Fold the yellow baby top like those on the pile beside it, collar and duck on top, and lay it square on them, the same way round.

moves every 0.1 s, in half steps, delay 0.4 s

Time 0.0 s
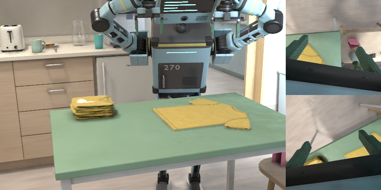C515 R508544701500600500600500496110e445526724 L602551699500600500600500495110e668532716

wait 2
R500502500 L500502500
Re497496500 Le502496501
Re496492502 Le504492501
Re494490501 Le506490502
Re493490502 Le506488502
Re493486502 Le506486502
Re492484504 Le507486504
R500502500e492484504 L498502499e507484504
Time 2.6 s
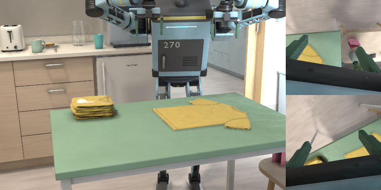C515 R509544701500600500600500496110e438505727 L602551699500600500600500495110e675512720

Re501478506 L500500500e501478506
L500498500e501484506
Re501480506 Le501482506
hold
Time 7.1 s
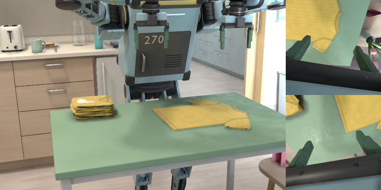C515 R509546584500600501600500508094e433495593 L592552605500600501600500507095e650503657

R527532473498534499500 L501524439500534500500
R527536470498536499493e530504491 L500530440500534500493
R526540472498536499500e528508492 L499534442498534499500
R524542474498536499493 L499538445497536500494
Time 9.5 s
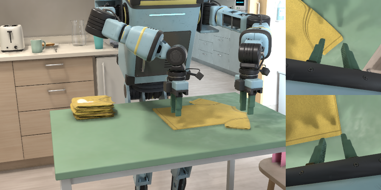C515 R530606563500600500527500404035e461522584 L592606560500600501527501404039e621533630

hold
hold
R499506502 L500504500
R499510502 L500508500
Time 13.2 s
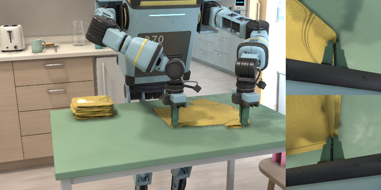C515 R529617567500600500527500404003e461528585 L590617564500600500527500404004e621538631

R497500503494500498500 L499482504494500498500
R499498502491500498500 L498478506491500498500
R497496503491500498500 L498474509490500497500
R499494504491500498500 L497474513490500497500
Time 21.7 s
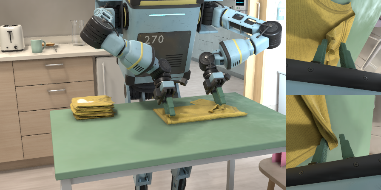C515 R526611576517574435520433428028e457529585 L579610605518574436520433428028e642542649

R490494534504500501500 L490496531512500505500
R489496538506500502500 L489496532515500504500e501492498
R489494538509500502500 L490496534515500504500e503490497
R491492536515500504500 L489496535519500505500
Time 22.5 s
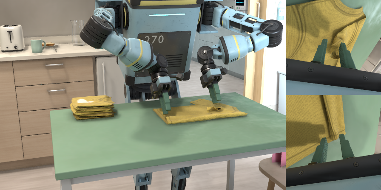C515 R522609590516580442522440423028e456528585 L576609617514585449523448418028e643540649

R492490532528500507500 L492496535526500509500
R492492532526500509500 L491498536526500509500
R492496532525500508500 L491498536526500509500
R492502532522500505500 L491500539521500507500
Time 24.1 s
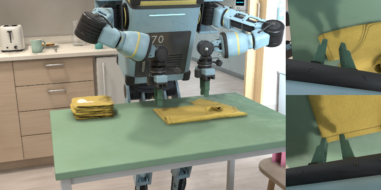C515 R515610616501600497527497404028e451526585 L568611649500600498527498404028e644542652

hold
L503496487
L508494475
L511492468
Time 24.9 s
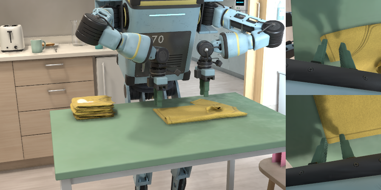C515 R515611618500600499527500404028e452526585 L569610647500600500527500404028e645541653

L520486441
L521484440
L522484435
L522486433
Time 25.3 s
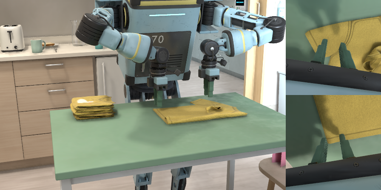C515 R515611618500600499527499404028e452526585 L572608636500600500527500404028e646535652

L522490433
L522494433e493486486
L520498431500500500500e490488484
L520502431e486494483
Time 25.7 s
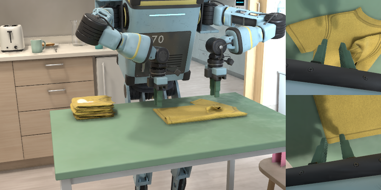C515 R515611618500600499527499404028e452526585 L577605622500600500527500404028e647532651

L520504431
L517508439
L514512449
L508516462
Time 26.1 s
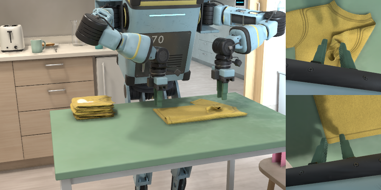C515 R515611618500600499527499404028e452526585 L581604607500600500527500404028e644530648

L505522475
L500528484
L500530490
L500522497
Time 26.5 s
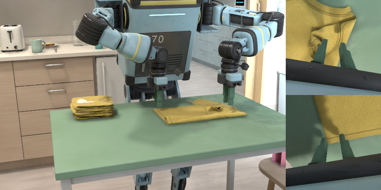C515 R515611618500600499527500404028e452526585 L584607595500600500527500404028e641531645

L497512503
L495508506
L492510509
L491512511
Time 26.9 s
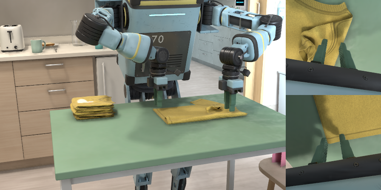C515 R515611618500600499527500404028e452526585 L584612593500600500527500404028e639534643

L493510512
L492506516
L490504518
L488502521e503496500
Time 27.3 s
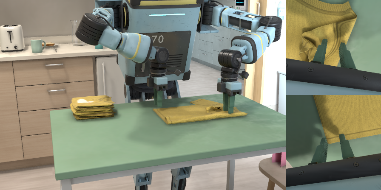C515 R515611618500600499527500404028e452526585 L583614595500600500527500404028e639535644

L488500524
L486500527
L486500530
L486502533
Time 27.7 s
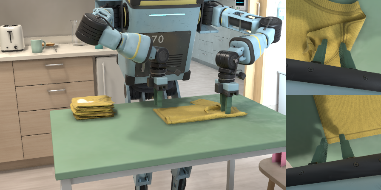C515 R515611618500600499527500404028e452526585 L581615599500600500527500404028e639536644

L483502533
L483500530
L483500530
L485500531
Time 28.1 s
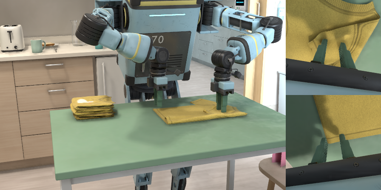C515 R515611618500600499527499404028e452526585 L578615605500600500527500404028e640536645

L483500530
L485500531
L485500531
L488500534e502498501
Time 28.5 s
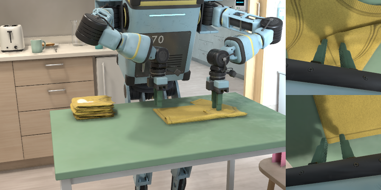C515 R515611618500600499527500404028e452526585 L574615612500600500527500404028e640537646

L488498539
L489490545
L492486550
L494486552
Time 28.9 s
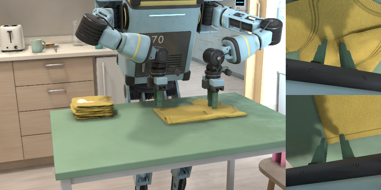C515 R515611618500600499527500404028e452526585 L571615619500600500527500404028e641538646

L494492552
L494496552
L495498550
L496498546
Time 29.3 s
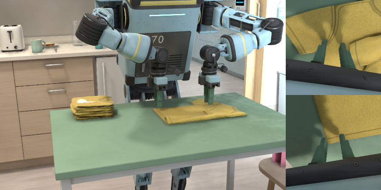C515 R515611618500600499527500404028e452526585 L569613629500600500527500404028e642538648

L496500546
L496500543e500504503
L495500537
L497498532
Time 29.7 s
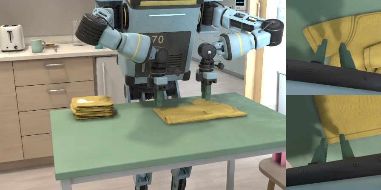C515 R515611618500600499527500404028e452526585 L568612640500600500527500404028e644540650

L498500527
L500500516
hold
L499500502
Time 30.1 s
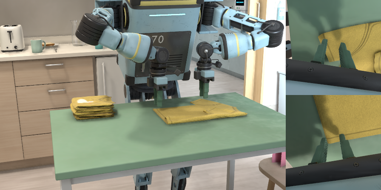C515 R515611618500600499527500404028e452526585 L567612649500600500527500404028e644542651

hold
hold
R500504500 L500504500
R500510500 L500510500
R499514502 L500514500
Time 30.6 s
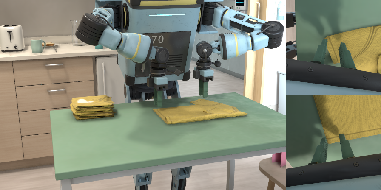C515 R515611618500600499527500404028e452526585 L567612651500600500527500404028e644542652

R497516500 L500514500
R498516499 L501514498
R500516500 L500516500
R500514500 L500514500
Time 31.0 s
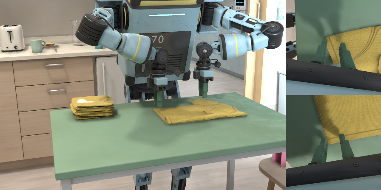C515 R515613618500600499527500404028e452528585 L567613651500600500527501404028e644543652

R500510500 L500510500
R500506500
hold
hold
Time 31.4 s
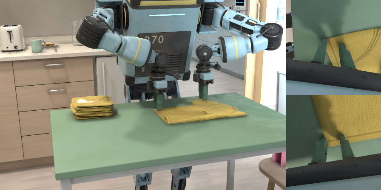C515 R515616618499600499527500404028e452530585 L567617651500600500527500404028e644545653

R500506497503500500496 L501506498500500500496
R501508496503500500492 L501506496500500500492
R501508496500500500500
R500508497500500500497 L502506494500500500497
R501508496 L504506493
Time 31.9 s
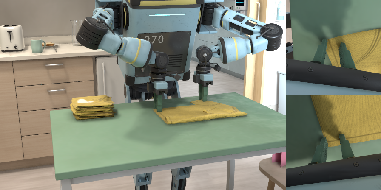C515 R515616618500600499527500404028e452530585 L567617651499600500527500404028e644545653

R499508494500500500496 L504506493498500499496
R501508493 L504506493
R499508494502502501496 L504506493501500498496
R501508493
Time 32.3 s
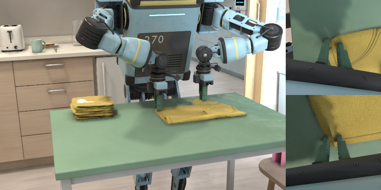C515 R515616617500600500527500404018e452530585 L567617650499600500527501404017e644545653

R501508493500500500495 L504506493500500500495
R501508493499500502495 L504506493498500499495
hold
R499508494
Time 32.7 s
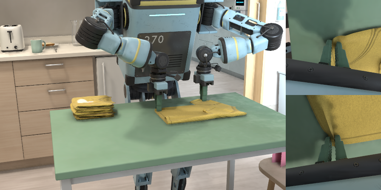C515 R515616617500600500527500404009e452530585 L568617649499600501527501404010e644545653

R499508494500500500500 L503506497
hold
L503506497500498500500
hold
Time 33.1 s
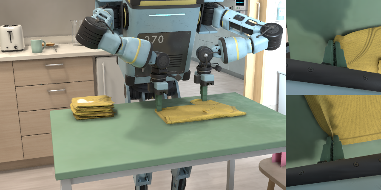C515 R515616616500600500527500404003e452530585 L568617649500600500526500404003e644544652

hold
R500506497502500501500 L503498497
R500504497504500501500 L502490494503500500500
R500500497506500502500 L502484494
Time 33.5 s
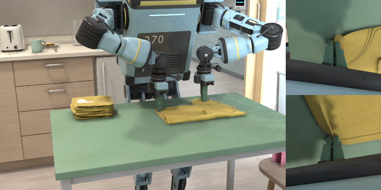C515 R516616616500600500527500404003e452530585 L568617649499600500527500404003e644544653

R498498496507500504500 L502478491
R500494497509500502500 L502472491502500501500
R501492496509500502500 L505470488
R502490494510500503500 L506470484504500501500
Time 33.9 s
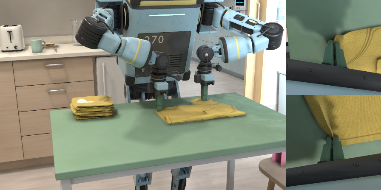C515 R516616615500600502527502404003e451529585 L568615648499600501527501404003e644543652

R502490494510500503500 L505470481
R501490493510500503500 L506470477504500501500e504468495
R501490493512500505500 L506470474504500501500
R503490490513502503500 L508470468504500501500
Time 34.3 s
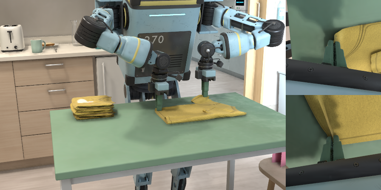C515 R516615615497600508527508404003e451528585 L569609646499600502527502404003e646539652

R503492490513500503500 L511472465
R502492488512500505500 L512474461503500503500
R503492487512500505500e504494498 L512478458504500501500
R506494487513500503500e507496498 L513482456504500501500
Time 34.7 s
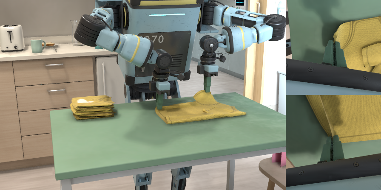C515 R516612613495598516527517405003e450527585 L570603640498600505527506404003e646532651

R504494485513500503500 L513486453504500501500
R504496485515500504500 L514490452504500501500
R504498485515500504500 L514496452
R504500485513500503500 L515502450503500503500
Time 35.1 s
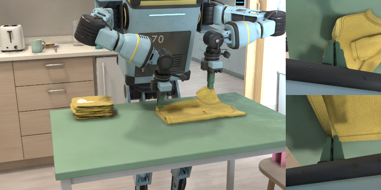C515 R517610610492596526526527407003e451527585 L573597631498600508527508404003e647528651

R503500487513500503500 L514506452504500501500e492494488
R503502487515500504500 L514510455504500501500
R503502487513500506500 L513514456
R505504488512500505500 L512518461503500503500
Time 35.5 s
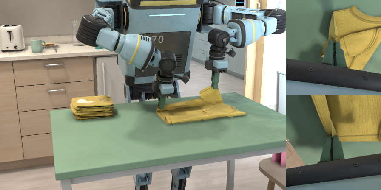C515 R518610607490593536525537411003e452528585 L576596621497599511527511404003e646528649

R503504490512500502500 L512522463504500501500
R502506491512500502500 L510524466
R502506491512500505500 L507526472503500500500
R501506493512500505500 L508526475
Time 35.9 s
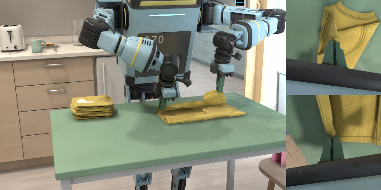C515 R519610604487588545524547415003e455531585 L578598611496599514526514405003e643528646

R502506494510500503500 L507526479502500501500
R502506494509500502500 L506526484502500501500
R501506496509500502500 L504524485502500501500
R500506497509500502500 L503522490503500500500
